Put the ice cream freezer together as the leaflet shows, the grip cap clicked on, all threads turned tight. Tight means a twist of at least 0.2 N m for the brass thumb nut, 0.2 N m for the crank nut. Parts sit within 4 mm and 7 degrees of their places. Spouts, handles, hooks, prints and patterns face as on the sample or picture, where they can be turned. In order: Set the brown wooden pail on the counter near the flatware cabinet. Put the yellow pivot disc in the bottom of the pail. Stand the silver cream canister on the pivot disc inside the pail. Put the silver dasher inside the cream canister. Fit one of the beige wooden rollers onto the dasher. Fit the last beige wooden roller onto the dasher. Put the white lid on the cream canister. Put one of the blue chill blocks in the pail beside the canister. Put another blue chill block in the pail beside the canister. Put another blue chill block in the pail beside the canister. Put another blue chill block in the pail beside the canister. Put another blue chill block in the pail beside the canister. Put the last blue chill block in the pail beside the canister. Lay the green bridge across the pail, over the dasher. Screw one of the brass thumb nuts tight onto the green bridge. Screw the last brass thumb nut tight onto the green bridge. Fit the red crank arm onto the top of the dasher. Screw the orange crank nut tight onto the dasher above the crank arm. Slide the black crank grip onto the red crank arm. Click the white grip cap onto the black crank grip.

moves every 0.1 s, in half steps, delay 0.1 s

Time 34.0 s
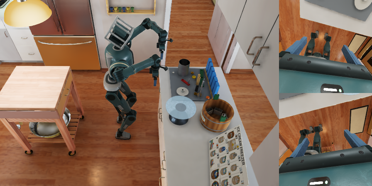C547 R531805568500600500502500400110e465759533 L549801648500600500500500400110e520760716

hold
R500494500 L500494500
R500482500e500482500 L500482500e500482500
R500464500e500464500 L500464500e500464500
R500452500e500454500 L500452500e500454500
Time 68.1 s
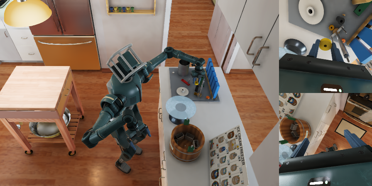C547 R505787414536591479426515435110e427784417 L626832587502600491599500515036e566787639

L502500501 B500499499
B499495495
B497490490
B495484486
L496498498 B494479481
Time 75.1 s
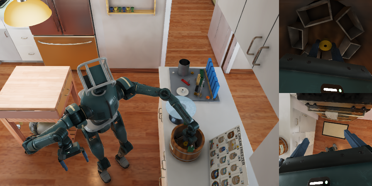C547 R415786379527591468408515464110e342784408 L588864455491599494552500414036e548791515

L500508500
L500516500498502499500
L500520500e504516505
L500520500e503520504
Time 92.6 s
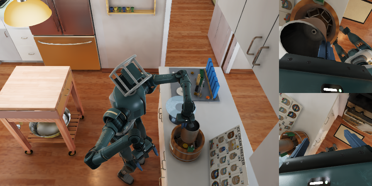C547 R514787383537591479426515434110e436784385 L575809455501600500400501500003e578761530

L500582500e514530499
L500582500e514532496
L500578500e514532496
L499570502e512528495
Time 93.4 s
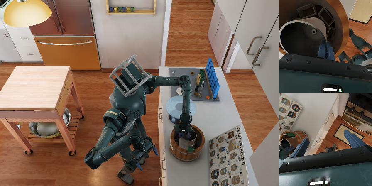C547 R514787383537591479426515434110e437784385 L575838455500600500400500500003e583773529

L500514500e501506498
L500512500e501504498
L500506500e501502498
Le500498500
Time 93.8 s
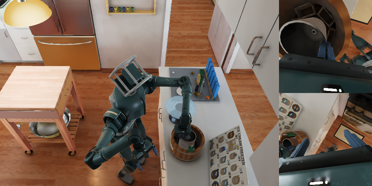C547 R515786383537591479426515434110e437784385 L575842455500600500400500500003e583774529

hold
hold
L499500502
L499502502
L499502502
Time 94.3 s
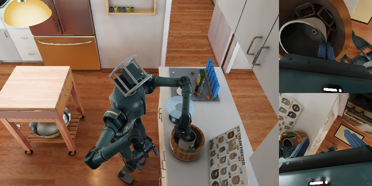C547 R514787383537591479426515434110e437784385 L575842455500600500400500500003e583774529

L500504500500500500519
hold
hold
hold
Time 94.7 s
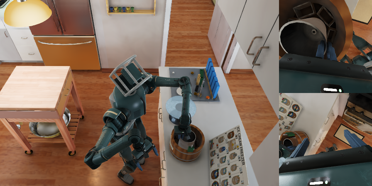C547 R514787383537591479426515434110e437784385 L575843455500600500400500500014e584775529

hold
hold
L501484503
L502462505
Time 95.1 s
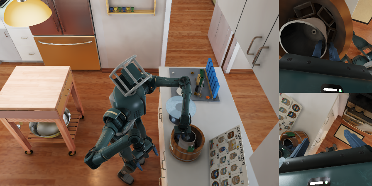C547 R514787383537591479426515434110e437784385 L575843455500600500400500500022e584775529

L508434518500496500500
L517414532498494499500e496456541
L525412550498492499500e500454559
L533422568498490499500e503464574
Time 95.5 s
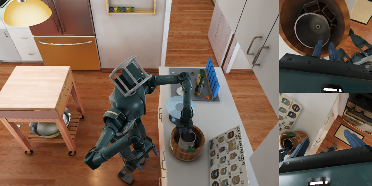C547 R514787383537591479426515434110e437784385 L577828460501600499400501497022e583769534

L540438581498488499500e506476585
L544452590498488499500e505486591
L547462594498488499500e503492595
L548470599498486499512e499500598
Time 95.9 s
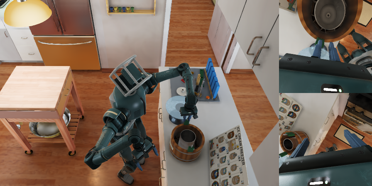C547 R514787383537591479426515434110e437784385 L586815478502600497401502489022e584763552

L548478599498484499500e495508593
L550484600498484499500e490514593
L550488600498486499500e488518589
L548492599498486499500e485524585
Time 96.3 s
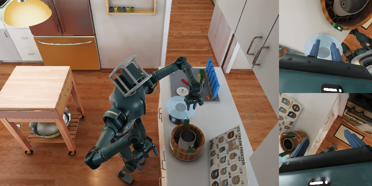C547 R514787383537591479426515434110e437784385 L597810499503600495403502478034e583764574

L549498602499486497500e481528581
L549500602499484497500e477530576
L549500602498484499500e475532571
L548502599498486499500e477534563
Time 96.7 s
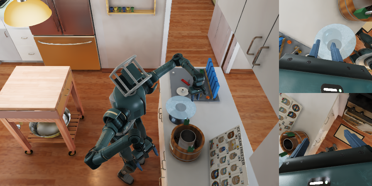C547 R514787383537591479426515434110e437784385 L607810521505600494406503467034e579770592

L551502603498486499500e476534557
L551504603498484499500e474532552
L550504600498484499500
L549504602498486499500
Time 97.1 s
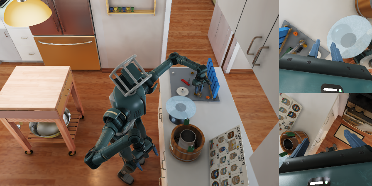C547 R514786383537591479426515434110e437784385 L618810543506599492410502457034e574778605

L549506602498486499500
L549508602498484499500
L550508600496484498500
L549508602496486498500
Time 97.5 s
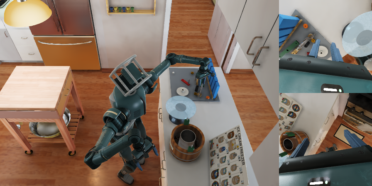C547 R514787383537591479426515434110e436784385 L629812565507599490415501447034e569784612

L548512599498486499500
L544516590498486499500e496500503
L533516566498490499500
L521514541500494500500
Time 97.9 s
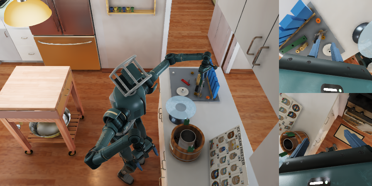C547 R514787383537591479426515434110e437784385 L639815585509599488421499438034e567787614

L511510517
hold
hold
hold
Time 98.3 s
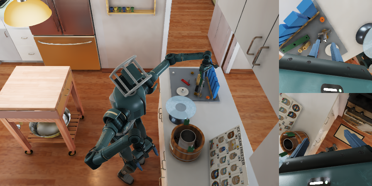C547 R514786383537591479426515434110e437784385 L641816589509599488422499437034e568787614

hold
L502510496
L503524495498500499500
L502540496
L503550499
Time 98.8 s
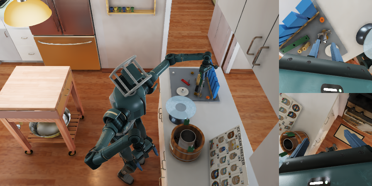C547 R514787383537591479426515434110e437784385 L641819588509599488422499437034e567787614

L502554501
L500554500
L498542499
L499528502
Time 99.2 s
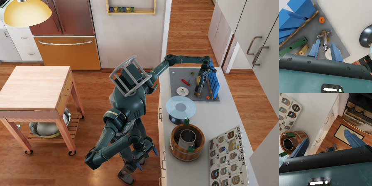C547 R514787383537591479426515434110e437784385 L642830588509599488422499437034e566791616

L500512500
hold
hold
L500500500500500500475
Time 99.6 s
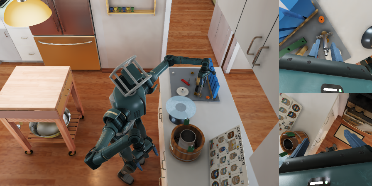C547 R514787383537591479426515434110e437784385 L642834588509599488422499437034e566792616

hold
hold
hold
hold
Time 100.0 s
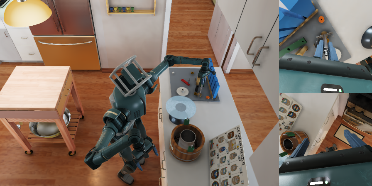C547 R514787383537591479426515434110e437784385 L642834588509599488422499437015e566792616

hold
L500498500500500500494
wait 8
L498482499
L500462496
L500436479500498500500
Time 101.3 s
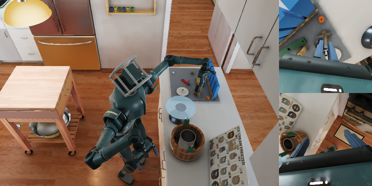C547 R515786383537591479426515434110e437784385 L641832588509599488422499437015e566792616

L501416460500496500500e518464480
L499418436500496500500e522458473
L498434417500494500500e524458465
L495448404500494500500
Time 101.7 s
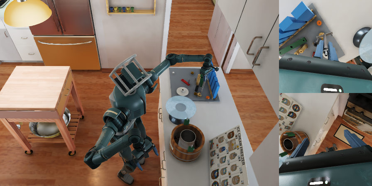C547 R514786383537591479426515434110e436783385 L641817580509599488423499436015e569785612

L495452397500494500500
L488462396500494500500
L486468397500492500500
L484470396500492500500e520466454
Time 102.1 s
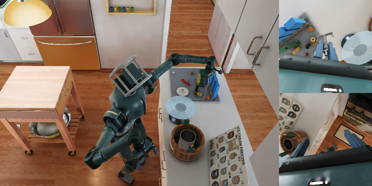C547 R515786383537591479426515434110e437784385 L640807558509599489427499432015e575778603

L479472393498494499500e518464451
L475474395499494497500e517466448
L472476396500492500500e517470443
L467478393500492500500e515470440
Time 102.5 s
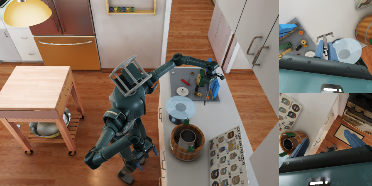C547 R514787383537591479426515434110e437784385 L635801536510599490431500428015e579771592

L464482394500494500500e511472438
L461480397500494500500e509472437
L459480400500492500500e508472436
L453484402498492499500e503474436
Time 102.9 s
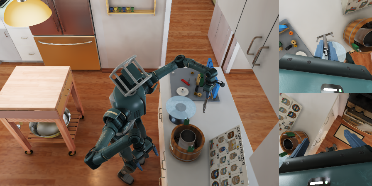C547 R514786383537591479426515434110e437784385 L628797513511599491435500424015e582765579

L451484403498494499500e498476433
L446482402500494500500e495476429
L443482403500492500500e493476425
L441486408500492500500e489478428
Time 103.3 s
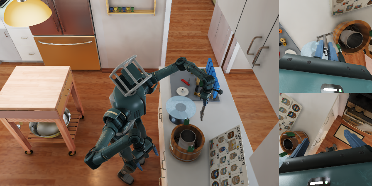C547 R515786383537591479426515434110e437784385 L617794492511599491439500421015e582759564

L438488409500492500500e485480428
L435486410498494499500e480480428
L433488414498494499500e476484428
L431492417500492500500e473486428
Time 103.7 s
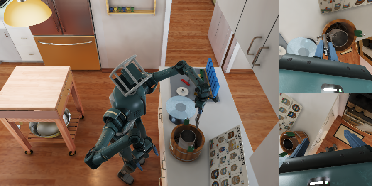C547 R514787383537591479426515434110e437784385 L603791472512599492443500418015e579755548

L432498424500494500500e471490432
L449504443500496500500e478494452
L466508466
L485504485
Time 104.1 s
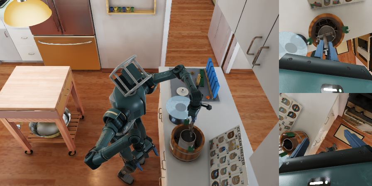C547 R514787383537591479426515434110e437784385 L590791457512599493447500415015e573753534

hold
hold
hold
L502500501500498500500
L502502501
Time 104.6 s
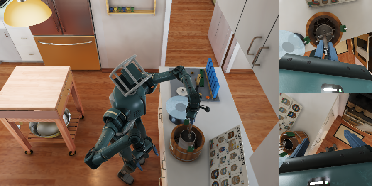C547 R514787383537591479426515434110e437784385 L588792455512599493447500415015e573753532

L499516502498500499500
L499534502
L499560502
L500584500e519526506
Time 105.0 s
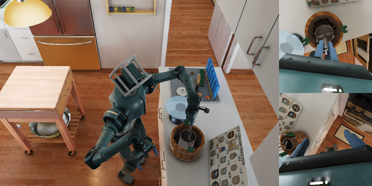C547 R514787383537591479426515434110e437784385 L588797455513599492448500415015e574754533

L500596500e519528506
L500592500e520530502
L499578502e518528501
L497558501e513522498
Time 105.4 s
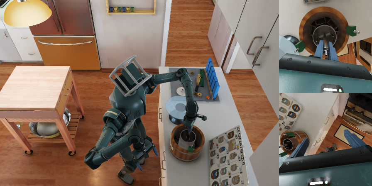C547 R514786383537591479426515434110e437784385 L588817455513599492448500415015e579760534

L497538501e508514498
L500524500e504508497
L499518502
L498518504497500501500
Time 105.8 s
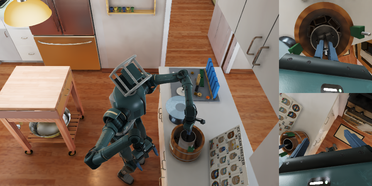C547 R514787383537591479426515434110e437784385 L588826455513599492448500415015e581764534

L500516504
L500514504497500501500
L501506503
hold
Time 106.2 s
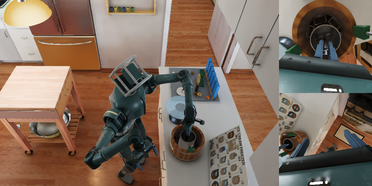C547 R514787383537591479426515434110e437784385 L588829456512599490448498415015e582765536

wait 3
L499500502
hold
hold
L500502500500500500500
hold
hold
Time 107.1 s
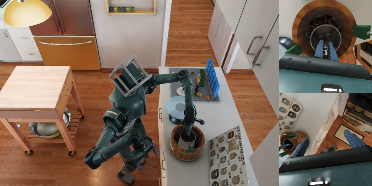C547 R514787383537591479426515434110e437784385 L588829456512599490448498415015e582765536

L500502500500500500525
hold
hold
hold
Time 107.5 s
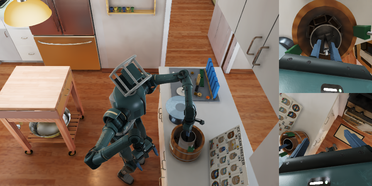C547 R514787383537591479426515434110e437784385 L588829456512599490448498415032e582765536

L500500500
hold
hold
hold
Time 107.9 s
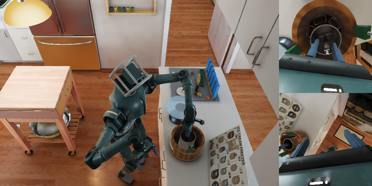C547 R514787383537591479426515434110e437784385 L588829456512599490448498415040e582765536

hold
hold
hold
L500484500
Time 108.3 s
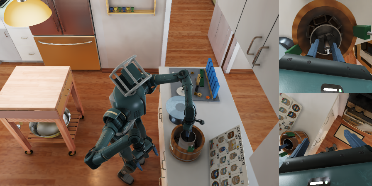C547 R514787383537591479426515434110e437784385 L588829456512599490448498415040e582765536

L500462500
L503432504
L506414515501504498500e486466517
L515430547503512499500e494470545
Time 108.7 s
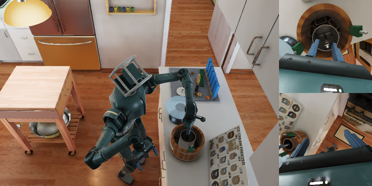C547 R514787383537591479426515434110e437784385 L588819457512599490448498415040e581763537

L525460580504520500500e508486573
L534490601507524499500e516504591
L537508604505526498500e516514595
L534516605507528499500e513520598
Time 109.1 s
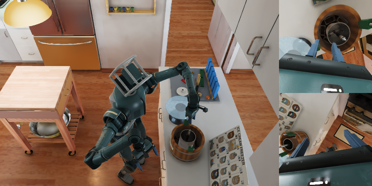C547 R514787383537591479426515434110e437784385 L594812474512599491435501424040e582759551

L532516604507528499500e506524594
L536516606507526499500e501528594
L536516606506526501500e494530590
L536516606506528501500e491532588
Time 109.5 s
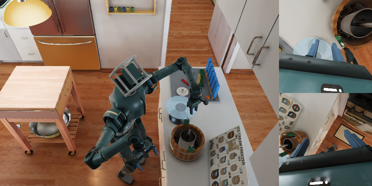C547 R514786383537591479426515434110e437784385 L602815496511599493421504438040e584764572

L533516607507528499500e485536585
L534516605507526499500e480536578
L536518606506526501500e475538575
L536516606506526501500e473538570
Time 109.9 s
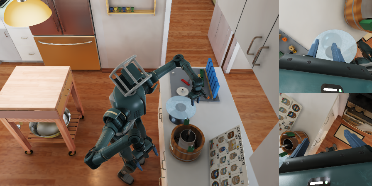C547 R514787383537591479426515434110e437784385 L609819519509599495410506456040e580772591

L534516605507528499500e472538564
L534516605507528499500e468538558
L534516605506526501500e468536551
L536514606506526501500e468536546
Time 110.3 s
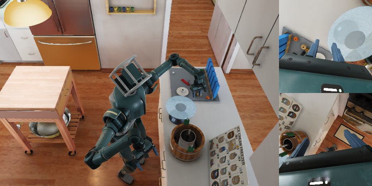C547 R514787383537591479426515434110e437784385 L617823542508600497403507475040e574780605

L534516605506528501500e471532541
L534516605506528501500
L535518608506528501500
L536518606506528501500
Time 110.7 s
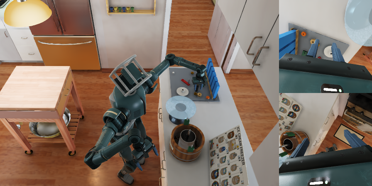C547 R514786383537591479426515434110e437784385 L624826564507600499400507495040e568788614

L534518605506528501500
L533518602506528501500
L535520603506528501500
L534522605505528503500
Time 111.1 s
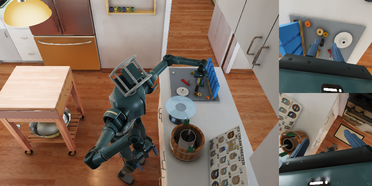C547 R514787383537591479426515434110e437784385 L632830587506600501401505516040e563793618

L535524603504526502500
L534526601504526500500
L534530601506528501500
L532536595505526503500
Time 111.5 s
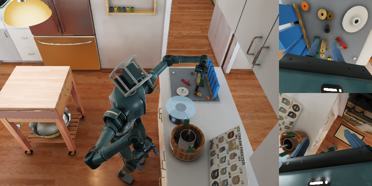C547 R514787383537591479426515434110e437784385 L639836610504600503406503535040e563794619

L529540584504522502500e523488478
L522538560503516499500e519490483
L514528533503510499500
L507516513
